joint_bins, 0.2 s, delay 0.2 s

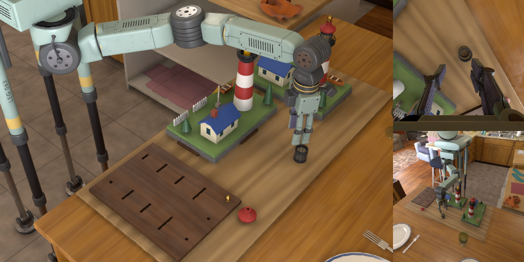R joints -51 98 87 50 85 98 -53, 832 290 104, -1 0 -100, 80 -61 -1, 52. Torso joints 586. Base. Camera 1274 -616 996, -49 55 -68, 75 66 0

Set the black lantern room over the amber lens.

130 127 128 125 128 127 129 110 128 128 128 128
